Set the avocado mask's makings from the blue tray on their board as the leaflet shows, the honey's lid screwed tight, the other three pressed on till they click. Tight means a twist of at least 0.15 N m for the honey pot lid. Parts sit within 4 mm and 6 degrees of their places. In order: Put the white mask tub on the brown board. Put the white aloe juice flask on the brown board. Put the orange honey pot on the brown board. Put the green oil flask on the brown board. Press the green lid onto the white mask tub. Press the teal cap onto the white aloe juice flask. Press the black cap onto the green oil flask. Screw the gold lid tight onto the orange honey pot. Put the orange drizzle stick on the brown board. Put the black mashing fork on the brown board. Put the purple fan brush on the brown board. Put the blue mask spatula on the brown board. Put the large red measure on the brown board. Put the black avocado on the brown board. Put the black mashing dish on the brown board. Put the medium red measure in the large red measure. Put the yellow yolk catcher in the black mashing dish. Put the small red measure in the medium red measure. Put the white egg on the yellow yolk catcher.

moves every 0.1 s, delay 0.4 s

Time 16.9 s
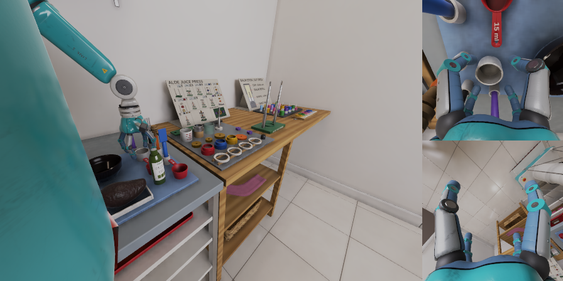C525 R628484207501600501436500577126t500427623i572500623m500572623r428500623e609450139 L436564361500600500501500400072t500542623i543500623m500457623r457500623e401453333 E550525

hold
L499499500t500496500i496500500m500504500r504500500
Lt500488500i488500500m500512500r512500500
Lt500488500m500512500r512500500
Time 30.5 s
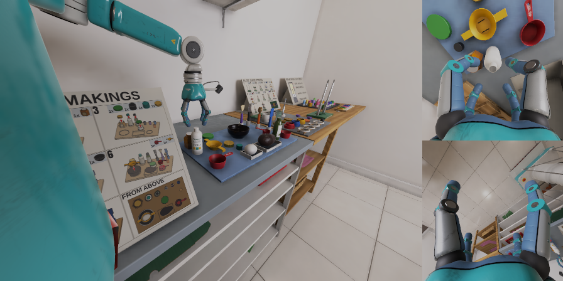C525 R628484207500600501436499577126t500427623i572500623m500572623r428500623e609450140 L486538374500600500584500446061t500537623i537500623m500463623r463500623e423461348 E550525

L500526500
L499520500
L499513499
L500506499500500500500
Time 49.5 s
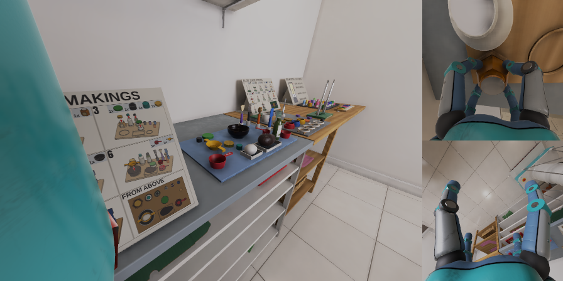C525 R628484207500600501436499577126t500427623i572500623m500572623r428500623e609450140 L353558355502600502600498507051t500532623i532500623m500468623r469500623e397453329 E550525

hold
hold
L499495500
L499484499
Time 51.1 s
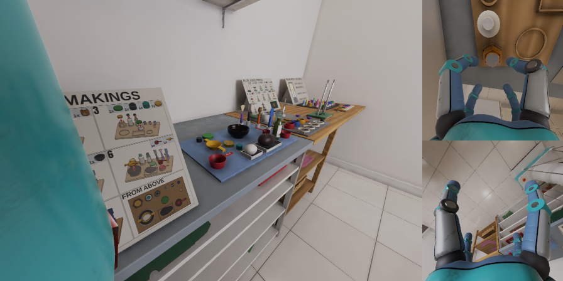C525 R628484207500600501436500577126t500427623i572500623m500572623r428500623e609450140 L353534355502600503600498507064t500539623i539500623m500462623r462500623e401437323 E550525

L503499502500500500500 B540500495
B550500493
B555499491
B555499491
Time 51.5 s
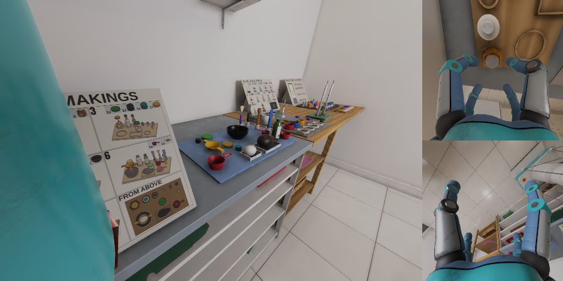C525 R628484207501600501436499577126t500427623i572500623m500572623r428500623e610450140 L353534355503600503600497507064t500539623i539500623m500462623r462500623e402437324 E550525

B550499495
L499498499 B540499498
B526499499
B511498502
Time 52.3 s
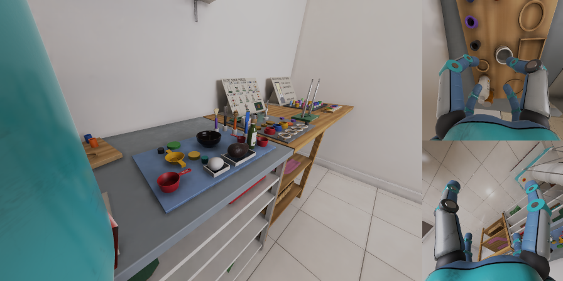C525 R628484207500600501436499577126t500427623i572500623m500572623r428500623e609450139 L353534355502600503600498507064t500539623i539500623m500462623r462500623e400437322 E550525

hold
hold
hold
hold
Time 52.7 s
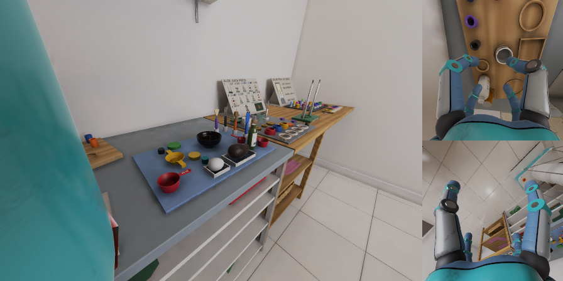C525 R628484207500600501436499577126t500427623i572500623m500572623r428500623e609450139 L353534355502600503600497507064t500539623i539500623m500462623r462500623e400437323 E550525

hold
L508499508 B500500500
L517498518500499500500
L528498530500498500500
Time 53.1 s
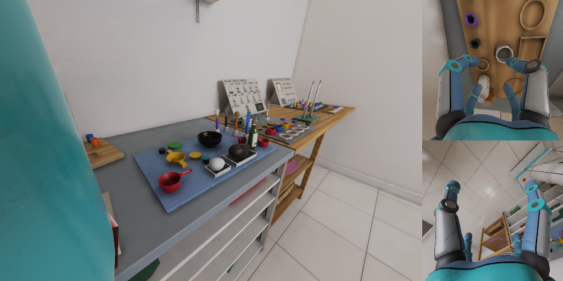C525 R628484207500600501436499577126t500427623i572500623m500572623r428500623e609450140 L353534355502600503600497507064t500539623i539500623m500462623r462500623e401437323 E550525

R500499500 L537498539500497500500
L542497544499497500500
L545497546499497500500
L545498546500497500500
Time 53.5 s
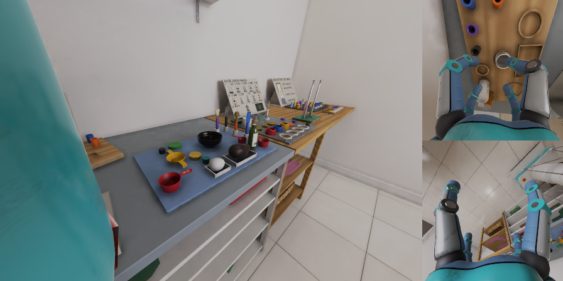C525 R628484207500600501436499577126t500427623i572500623m500572623r428500623e609450140 L360534362503600503600497509064t500539623i539500623m500462623r462500623e402436324 E550525

L545498546500496500500
L548497544500496500500
L550497542500497499500
L553497537500497499500
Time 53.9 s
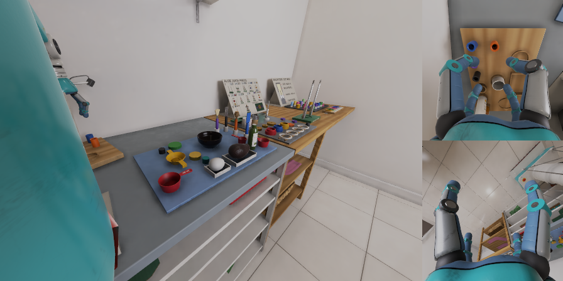C525 R628484207500600501436499577126t500427623i572500623m500572623r428500623e609450139 L379534382502600502599498513064t500539623i539500623m500462623r462500623e405439328 E550525

L554497533500497500500
L557496530501496500500
L558496527501496500500
L559497525500497501500
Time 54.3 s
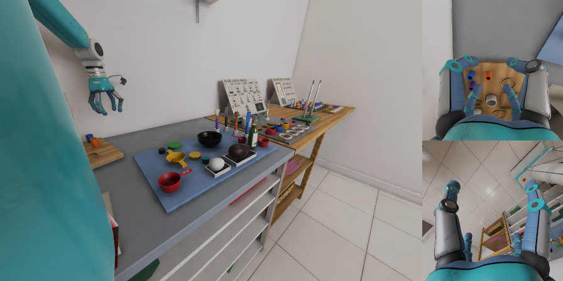C525 R628484207500600501436499577126t500427623i572500623m500572623r428500623e609450139 L400534400502600501598498518064t500539623i539500623m500462623r462500623e403450333 E550525

L561497522500497501500
L563497517501497500500
L563496511501497500500
L563497504500497500500
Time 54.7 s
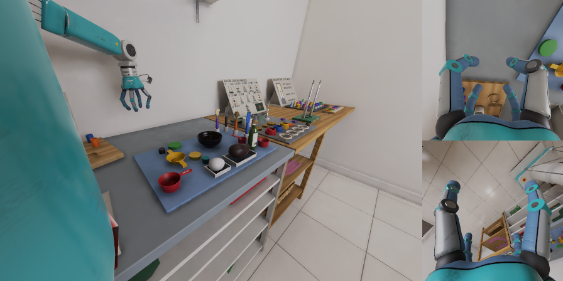C525 R628484207500600501436499577126t500427623i572500623m500572623r428500623e609450140 L425533412502600501597498523064t500539623i539500623m500462623r462500623e407470341 E550525

L564497498500497500500
L565497494500497500500
L565497493500497500500
L564497492500497500500
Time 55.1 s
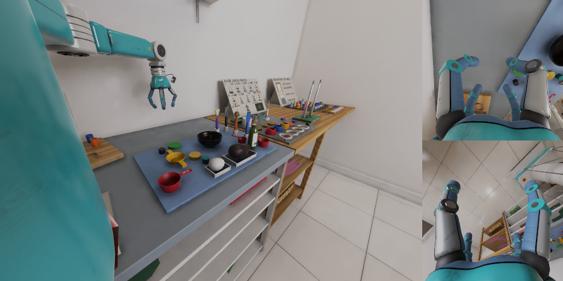C525 R628484207500600501436500577126t500427623i572500623m500572623r428500623e609450139 L452533417501600501596498528064t500539623i539500623m500462623r462500623e424478349 E550525

L563497490500497500500
L561498484500497500500
L560499478500497500500
L557501473499496500500
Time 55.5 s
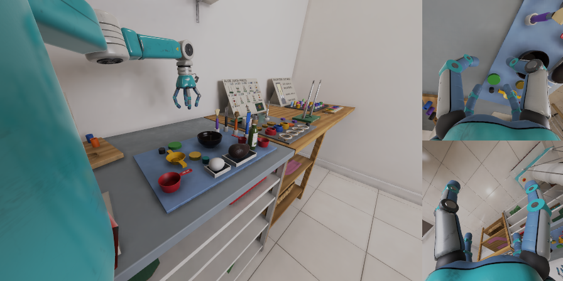C525 R628484207500600501436500577126t500427623i572500623m500572623r428500623e609450139 L480532414501600501595499532064t500539623i539500623m500462623r462500623e441481353 E550525

L555504469499497500500
L554506467500498500500
L554507467500498500500
L553507467500497500500
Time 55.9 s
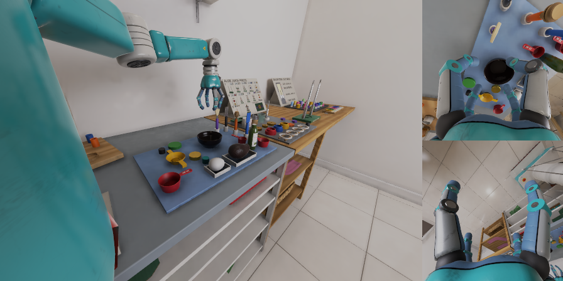C525 R628484207500600501436500577126t500427623i572500623m500572623r428500623e609450139 L507533406501600500593499537064t500539623i539500623m500462623r462500623e456483353 E550525

L550506468500496500500
L539505474
L526504481500498500500
L513502489
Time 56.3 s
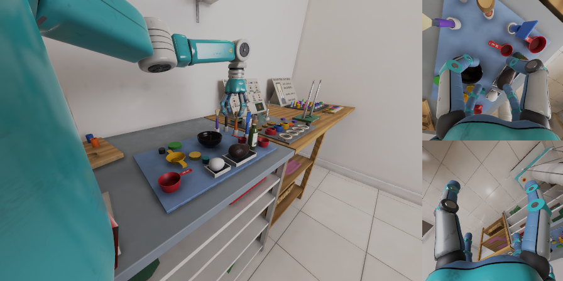C525 R628484207500600501436500577126t500427623i572500623m500572623r428500623e609450139 L530536392500600500591500541064t500539623i539500623m500462623r462500623e471486350 E550525

hold
hold
hold
hold
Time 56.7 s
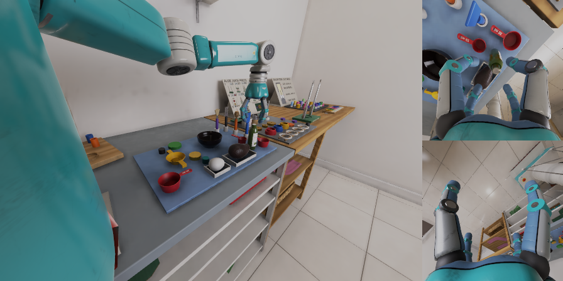C525 R628484207500600501436499577126t500427623i572500623m500572623r428500623e609450139 L543539383500600500590500544064t500539623i539500623m500462623r462500623e480487347 E550525

L500509499t500496500i496500500m500504500r504500500
L500521498499500501500i495500500
L500527498t500496500m500504500
L500525499500500500500t500497500i495500500m500505500r505500500
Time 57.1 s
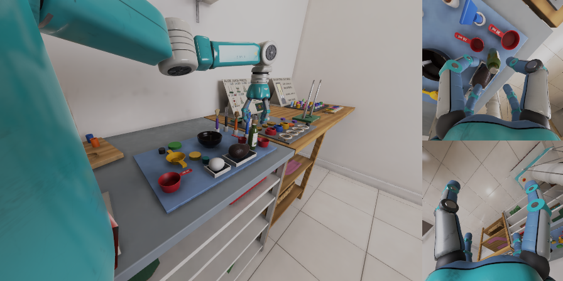C525 R628484207500600501436499577126t500427623i572500623m500572623r428500623e609450139 L543539383500600500590500544064t500539623i539500623m500462623r462500623e480487347 E550525

L499519500t500499500i499500500m500502500r502500500
L499512499t500496499i493500499m500506499r506500499
L499505499t500500501i501500500m500499500r499500500
Lt500500501r499500501
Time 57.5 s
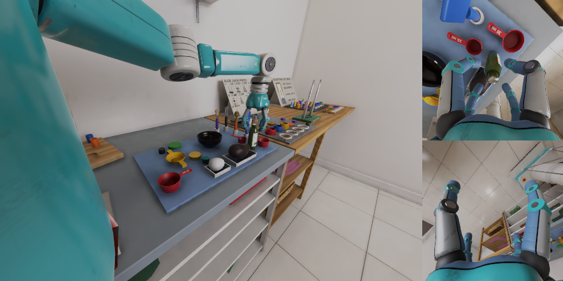C525 R628484207500600501436499577126t500427623i572500623m500572623r428500623e609450139 L543549383499600499590501544055t500534623i534500623m500466623r466500623e482491345 E550525

hold
Lm500499501
hold
hold
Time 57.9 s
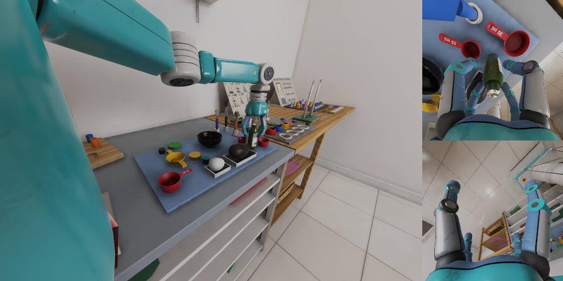C525 R628484207500600501436499577126t500427623i572500623m500572623r428500623e609450139 L543553383499600500590501544052t500533623i532500623m500468622r468500623e482493344 E550525

Lt500490500i492500501m500508500r509500500
Lt500487500i489500501m500512500r512500500
L500498500t500486500i488500500m500513500r513500500
Lt500493499i488500499m500512499
Lt500498499i493500499m500501499r506500499
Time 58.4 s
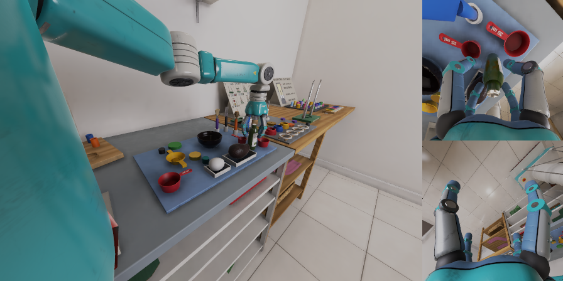C525 R628484207500600501436499577126t500427623i572500623m500572623r428500623e609450139 L543553383499600500590501544050t500531624i532500623m500468623r468500623e482493344 E550525

Lt500495498i496500499m500506498r505500498
Lt500490496i490500496m500512495r512500495
Lt500487494i485500492m500518492r516500492
hold
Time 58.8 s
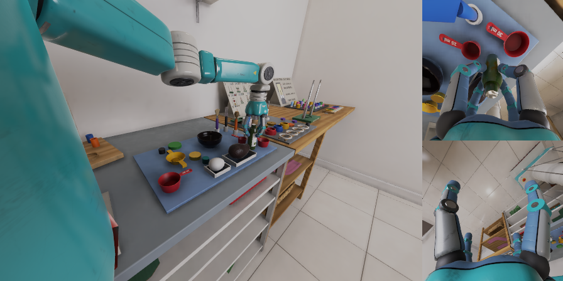C525 R628484207500600501436499577126t500427623i572500623m500572623r428500623e609450139 L543553383499600500590501544032t500522624i522500624m500476624r477500624e483493344 E550525

Lt500488495
L499491499i485500493m500518492r515500493
L499480499
L492469499e487493508
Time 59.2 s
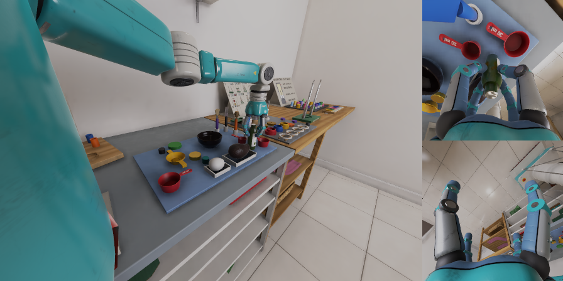C525 R628484207500600501436499577126t500427623i572500623m500572623r428500623e609450139 L543553383499600500590501544030t500520623i522500623m500477623r479500623e483493344 E550525

L479462497500501500500t500488495i484500493r516500493
L462467495t500487494i483500492m500519491r517500492
L448480493
L439492491500501500500
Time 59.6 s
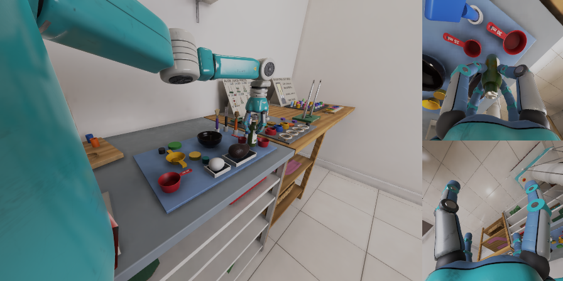C525 R628484207500600501436499577126t500427623i572500623m500572623r428500623e609450139 L542546383499600500590501544030t500520623i522500623m500477623r479500623e480491346 E550525

L435496491
L435496490
L435497490
L436498490499501500500
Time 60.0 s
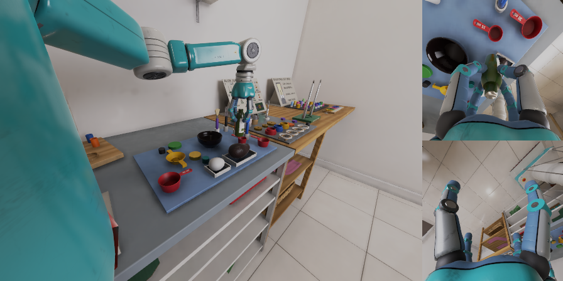C525 R628484207500600501436499577126t500427623i572500623m500572623r428500623e609450139 L522538380499600500591500542030t500520623i522500623m500477623r479500623e456490352 E550525

L436498491
L437498491
L437499491500501500500
L436499491
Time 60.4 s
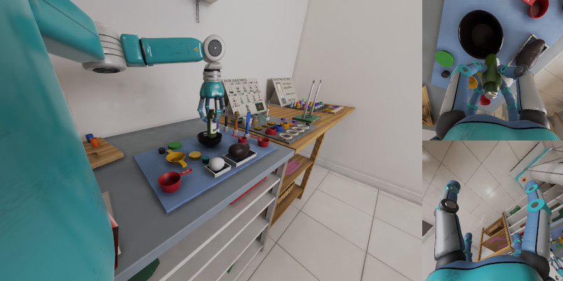C525 R628484207500600501436499577126t500427623i572500623m500572623r428500623e609450140 L495537376500600500591500542030t500520623i522500623m500477623r479500623e427484350 E550525

L437498490
L438498490499501500500
L438498491
L436497493501501500500
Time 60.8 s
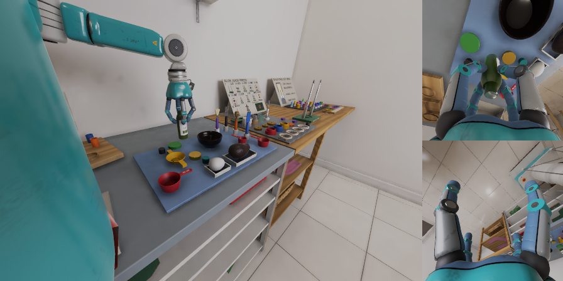C525 R628484207500600501436499577126t500427623i572500623m500572623r428500623e609450140 L467537372500600500591500541030t500519623i522500623m500477623r480500623e406464339 E550525

L436498493
L436498492
L436498492
L436498492500501501500i483499492r516499492
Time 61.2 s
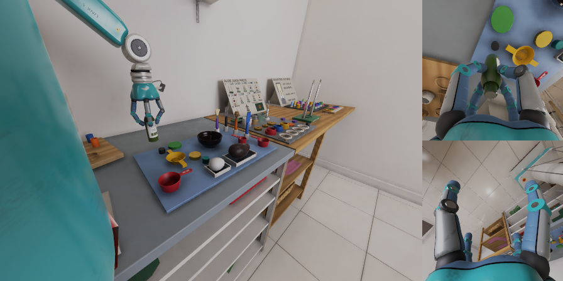C525 R628484207500600501436499577126t500427623i572500623m500572623r428500623e609450140 L440537368500600500592500539030t500519623i522500623m500477623r480500623e407434326 E550525

L437499491i483499492r516499492
L436499490i483499493r516499493
L436499491500502500500i482499492r516499493
L436499491i482499492r515498493
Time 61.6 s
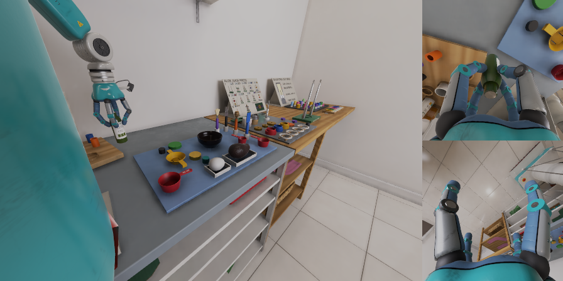C525 R628484207500600501436499577126t500427623i572500623m500572623r428500623e609450140 L413537365500600500592500539030t500519623i522500623m500477623r480500623e405428318 E550525

L436499491i482498492r515498493
L436499491i482498492r515498493
L436499490500501501500i482498492m501519492r515498493
L438500490i482498492m501519492r515498493
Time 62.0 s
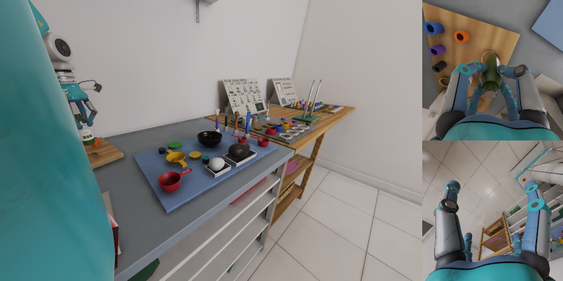C525 R628484207500600501436499577126t500427623i572500623m500572623r428500623e609450140 L386537361500600500593499538029t500519623i522500623m500477623r480500623e399430314 E550525

L439502491i482498492m501519492r515498493
L450503493500501500500i482498492m501519492r515498493
L469501496i482498491m501519491r515498493
L481500497i482498492m501519491r515498493
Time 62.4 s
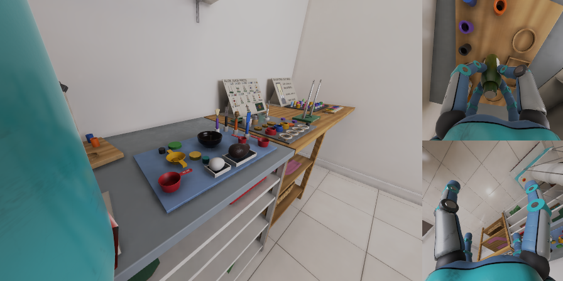C525 R628484207500600501436499577126t500427623i572500623m500572623r428500623e609450140 L359538357500600500593500537029t500519623i522500623m500477623r480500623e393437313 E550525

L485500496499500501500i482498492m501519491r515498493e505510515
L488501497i482498492m501519492r515498494e511509521
L493500499500500501500i482498492m501519492r515498494e508505514
Li482498492m501519492r515498494
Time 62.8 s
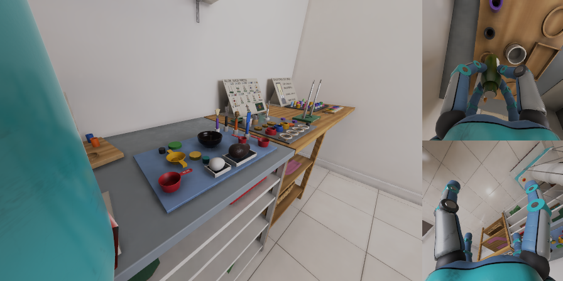C525 R628484207500600501436499577126t500427623i572500623m500572623r428500623e609450140 L344539355501600500593499536029t500519623i522500623m500477623r480500623e390445317 E550525

Li482498492m502520491r515497493
Lt500488495i482497492m502520491r515497493
L501503500i482497492m502520491r515497493
L503510499499500501500i482497492m502520491r515497493
